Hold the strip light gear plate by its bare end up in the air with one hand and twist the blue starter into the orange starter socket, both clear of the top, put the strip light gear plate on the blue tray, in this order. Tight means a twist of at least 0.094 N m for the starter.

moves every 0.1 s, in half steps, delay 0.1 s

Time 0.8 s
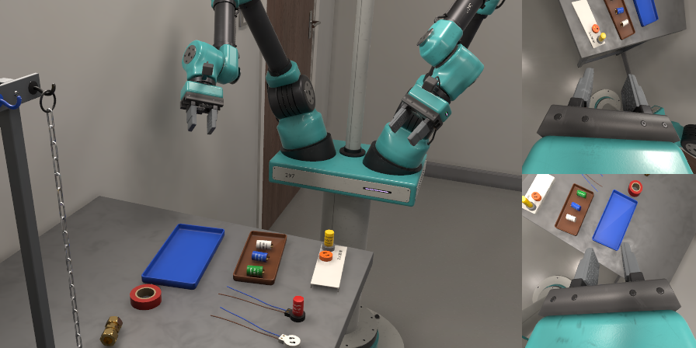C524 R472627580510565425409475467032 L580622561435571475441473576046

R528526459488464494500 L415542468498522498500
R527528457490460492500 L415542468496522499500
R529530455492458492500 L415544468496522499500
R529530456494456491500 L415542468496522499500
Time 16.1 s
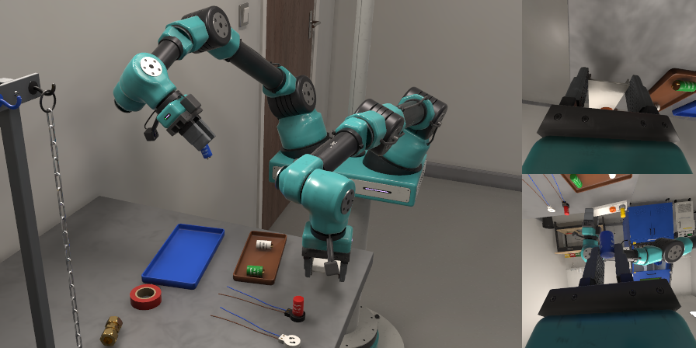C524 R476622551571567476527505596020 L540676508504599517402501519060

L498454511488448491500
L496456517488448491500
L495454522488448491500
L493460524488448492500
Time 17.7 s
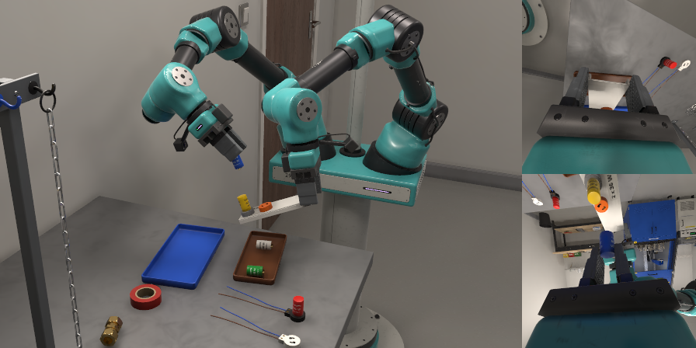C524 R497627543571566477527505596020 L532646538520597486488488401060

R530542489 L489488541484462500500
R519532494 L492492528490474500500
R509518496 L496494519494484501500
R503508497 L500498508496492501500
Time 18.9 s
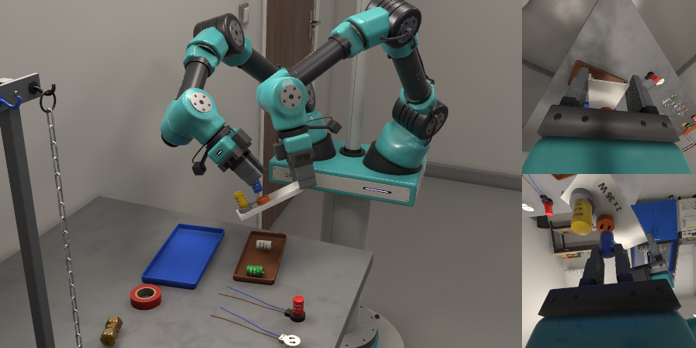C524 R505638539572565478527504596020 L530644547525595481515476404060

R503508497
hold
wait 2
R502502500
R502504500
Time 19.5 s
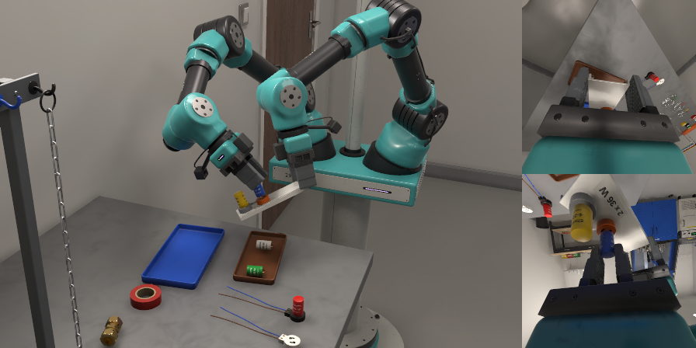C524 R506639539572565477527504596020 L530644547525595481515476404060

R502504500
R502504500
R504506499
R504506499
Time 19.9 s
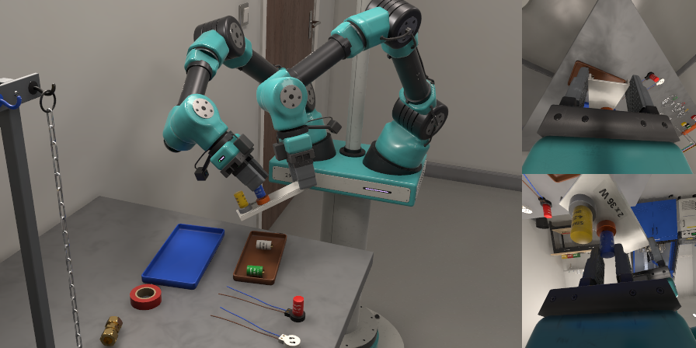C524 R506640539572565477527504596020 L530644547526595481515477404060

R504504499 L500498500498500502500
R502502500
hold
hold
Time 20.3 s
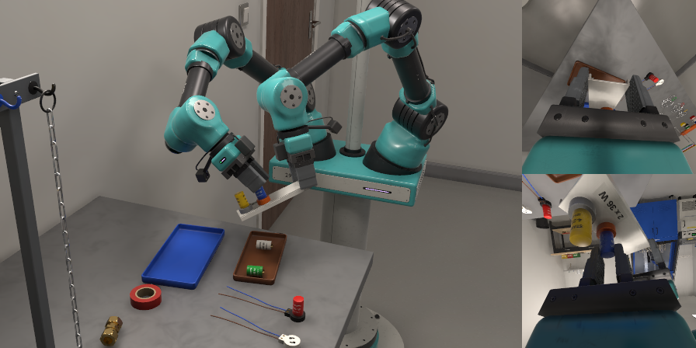C524 R506641539572565477527504596020 L530644547526595481515476404060

R500502500506508499500
R500502498509518496500 L498498500
R500500498513524495500
R500500498515530495500
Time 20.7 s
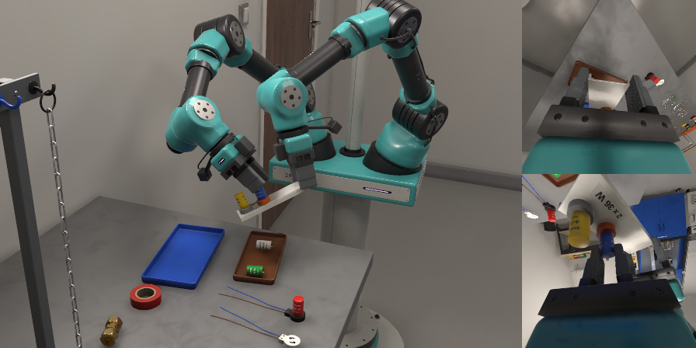C524 R506641538571565473538498593020 L530644547525595481515477404060

R500500498515532495500
R499502496517532494500
R499500496517532494500
R500500498517532494500
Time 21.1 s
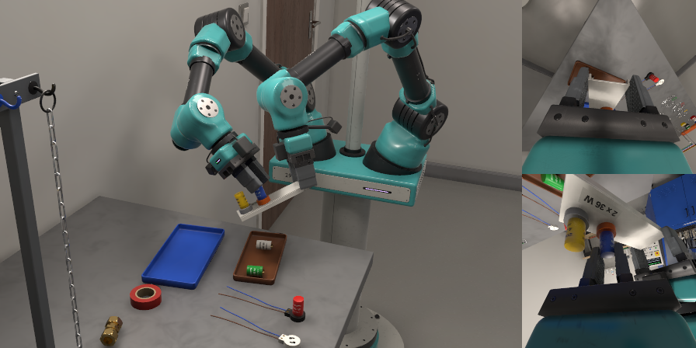C524 R506641538567566465556487582020 L530644547525595481515477404060

R500500498517532494500
R500502498517532494500
R500500498517532494500
R500500498517532494500
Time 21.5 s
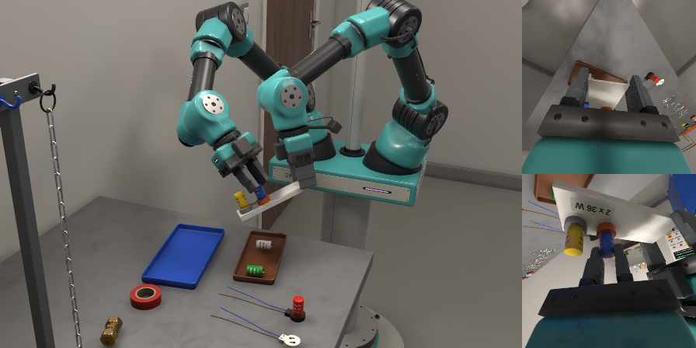C524 R505641537560568457574475563020 L530644547525595481515477404060

R500502498517532494500
R500502498515532495500
R500502498515532495500
R498500498517532494500
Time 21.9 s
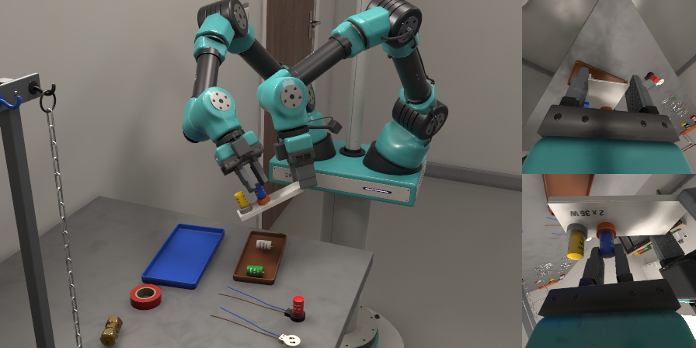C524 R505641537550571451586465537020 L531644547525595481515476404060

R500502500515528495500
R500502500511520495500
R500500500507512496500
R500498500
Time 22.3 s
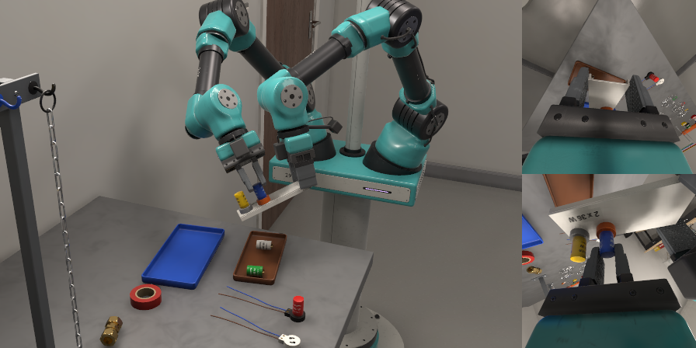C524 R504642536545574450589460520020 L530644547525595481514476404060

hold
hold
R502498500500500500510
hold
hold
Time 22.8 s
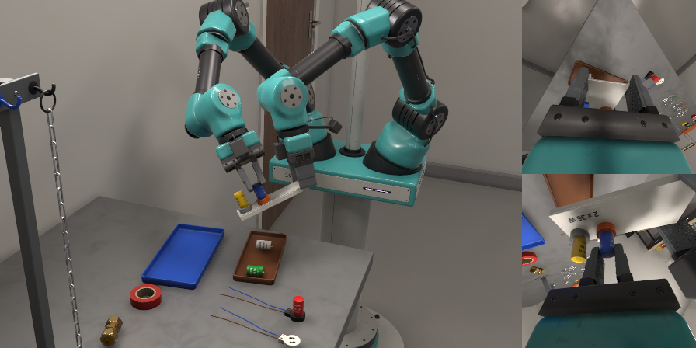C524 R504642536544574450589460520023 L530644547525595480515476404060

hold
R498498500
R495492503
R491482504
R478474511500502500500
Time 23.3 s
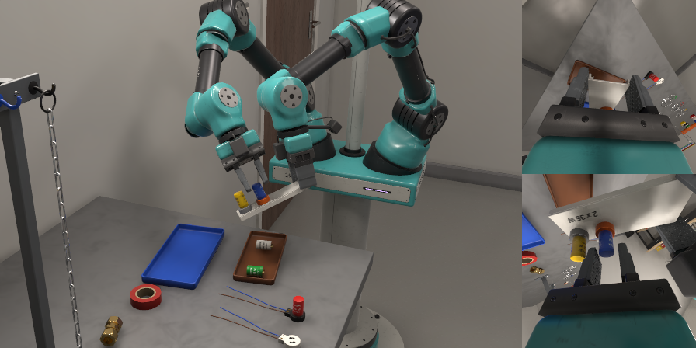C524 R504640537544574450589460519030 L530644547525595480515476404060

R461470519502504500500
R442476532502508500500
R430488543502512500520
R423496550504512499500
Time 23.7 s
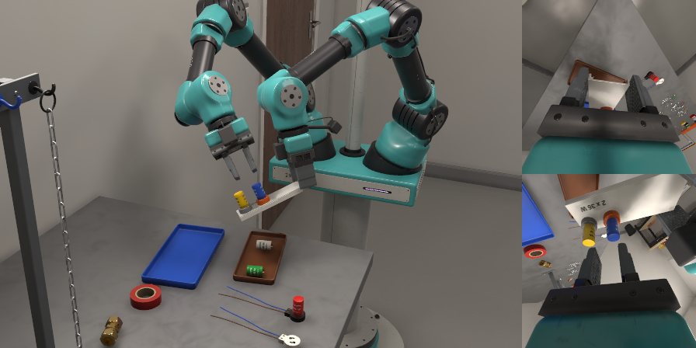C524 R494635542542575448590459515030 L530644547525595480515476404060

R417500552504514499500 L498500500
R415502552502514500500 L488502501500496502500
R414502554502516500500 L476506503499492504500
R417502552502516500500 L454514506497484507500
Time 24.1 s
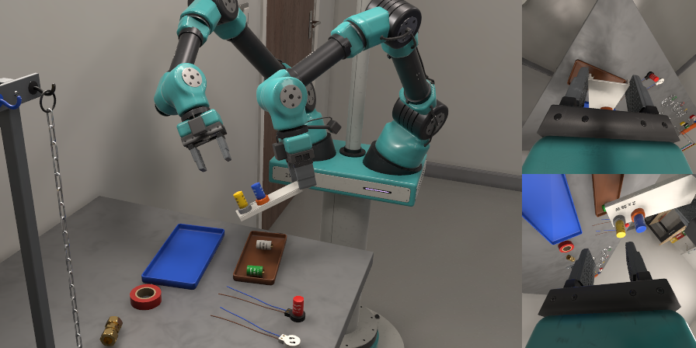C524 R476635553537575446591458505050 L528645547524595481517476404060

R419502551502516502500 L434518509494478512500
R417504552502516502500 L416524511495472515500
R416502554502516502500 L404528511494468520500
R415502552502516500500 L398532513494466520500
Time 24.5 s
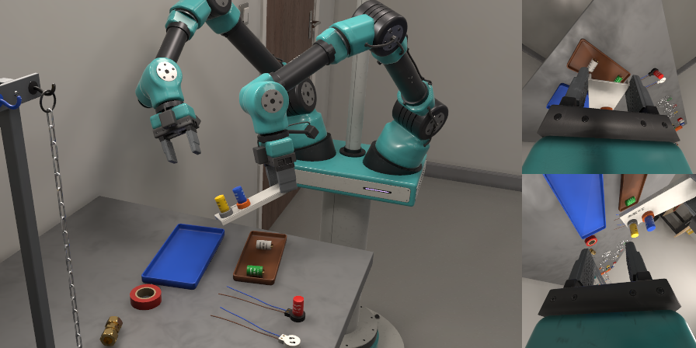C524 R457635565530576443591459493050 L513649549519596482537476410060

R417500552500516500500 L400532512495464522500
R421502551500516502500 L401534514495460522500
R428502545500514502500 L405536513495458522500
R444502533500512502500 L407542513495458524500
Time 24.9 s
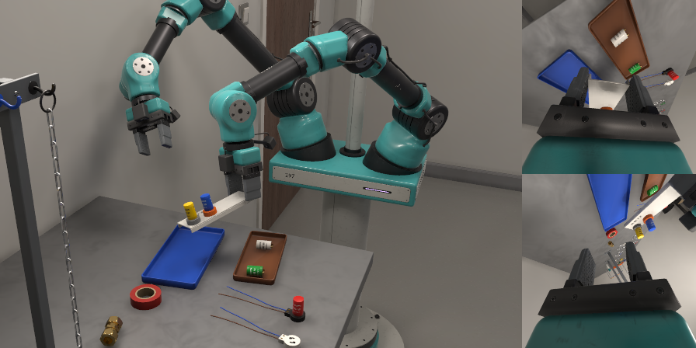C524 R442635575524576440590459483050 L494656551511598482561479423060

R466502520 L412544512497456523500
R486500509500502500500 L422546509499452521500
L434548509501452520500
L454544504500456518500
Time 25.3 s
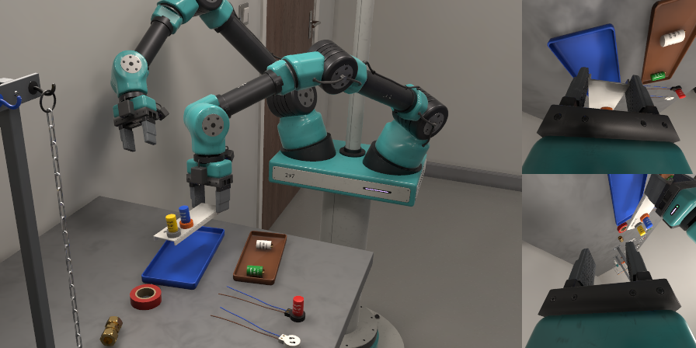C524 R433636580520576439589459478050 L473667554501598483588491454060

L470538503501462514500
L482528502502474510500
L490518500501484506500
L498506498
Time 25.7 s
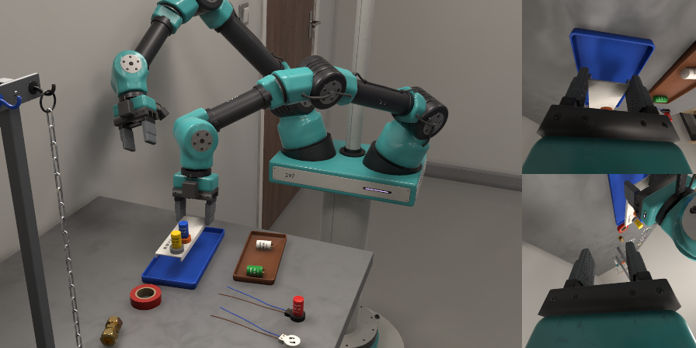C524 R433636580520577439589460478050 L467674555497599484597499476060

hold
hold
hold
L502510500
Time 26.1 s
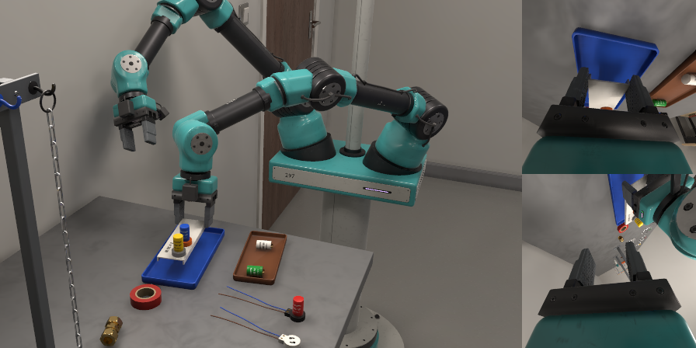C524 R433636580520577439589460478050 L467675555496599484598500478060

L504520501
L504532501
L504534499
L504532499
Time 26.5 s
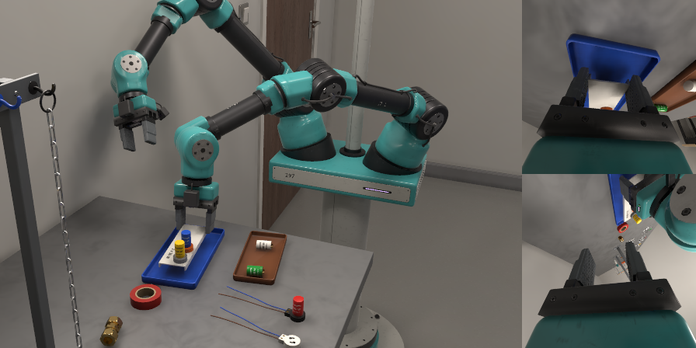C524 R433636580520577439589460478050 L468681555496599484598500478060

L500522500498500500500
L500514500
L500508500
hold
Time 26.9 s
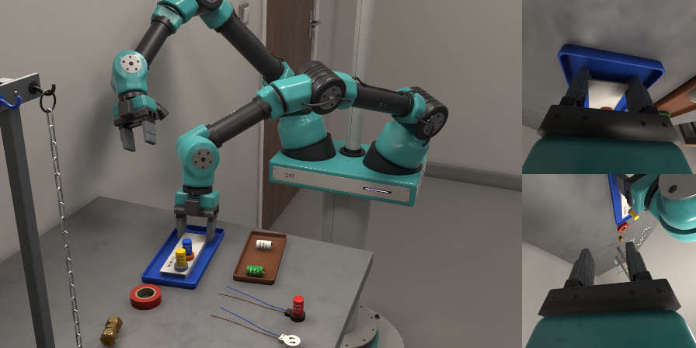C524 R433636580520577439589460478050 L468684555496598482598500478060

L500502500502500500500
hold
hold
L500502502502500500510
hold
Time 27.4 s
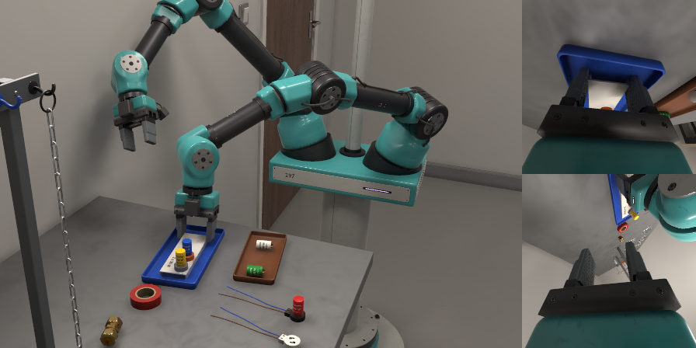C524 R433636580520577439589460478050 L468684555496598482598500478061

L500500500
hold
L500494500500500500506
L500484500
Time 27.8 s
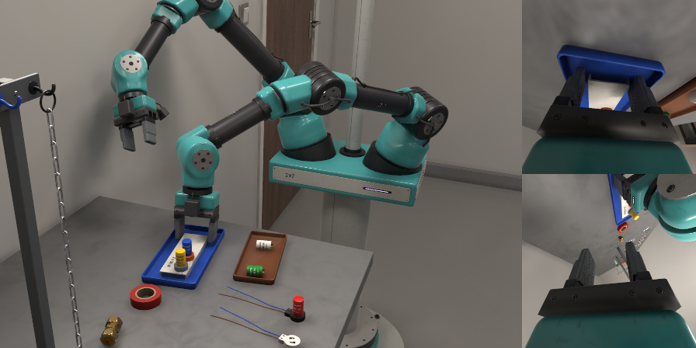C524 R433636580520577439589460478050 L468685555496598483598500478074

L506468501
L515450503502500500500
L530436507
L550428511
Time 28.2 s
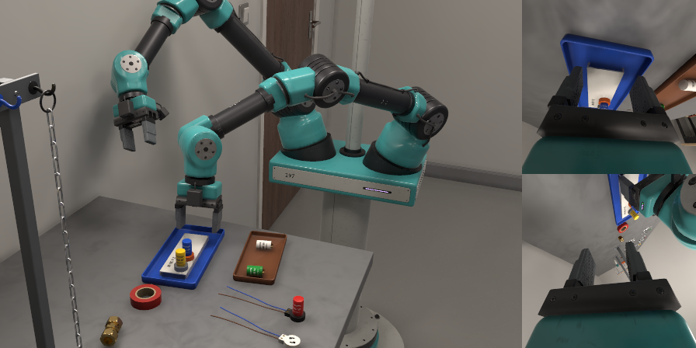C524 R433636580520577439589460478050 L470676555496599483598500478076

L562428513
L565432514
L554442512
L537460508
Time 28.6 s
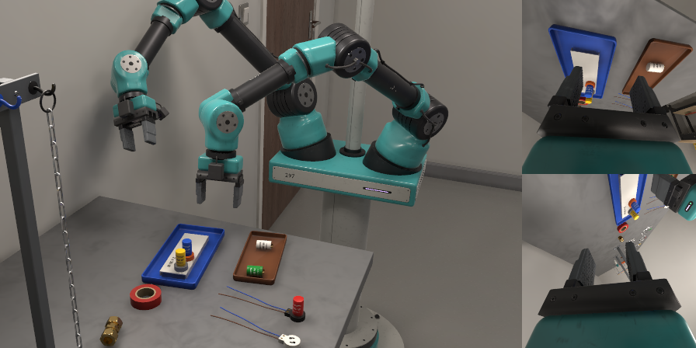C524 R433636580520577439589460478050 L483661558496599483598500478076

L521478503
hold
hold
hold
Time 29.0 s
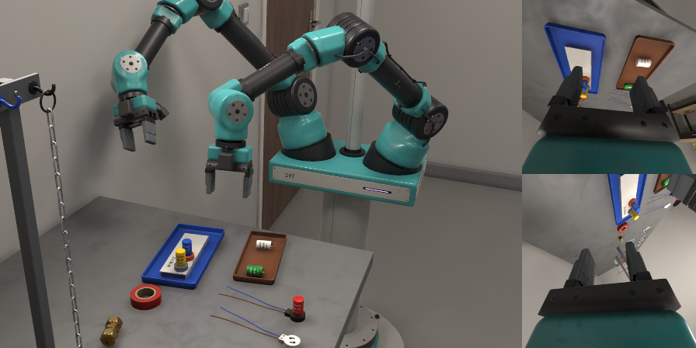C524 R433636580520577439589460478050 L487657559496599484598500478076

hold
hold
hold
hold
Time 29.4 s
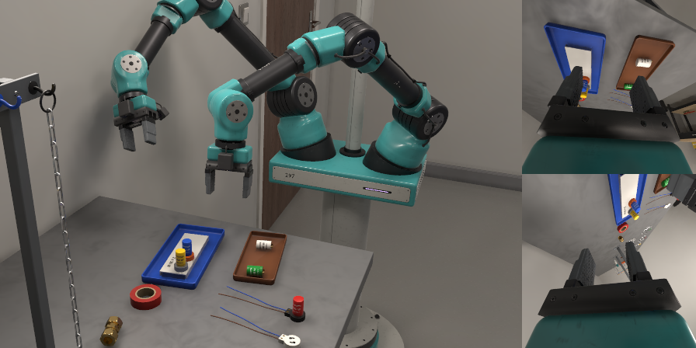C524 R433636580520577439589460478050 L487657559496599484598500478076

hold
hold
hold
hold
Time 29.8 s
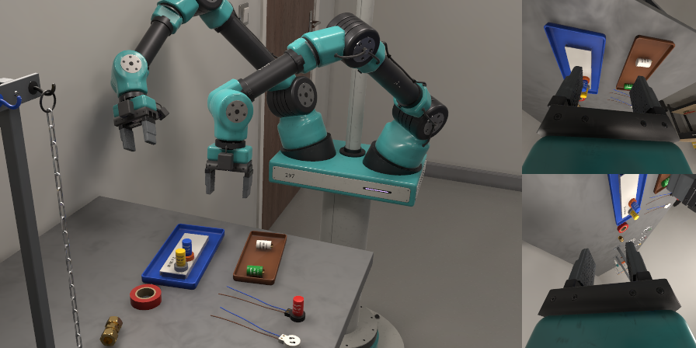C524 R433636580520577439589460478050 L487657559496599484598500478076

done
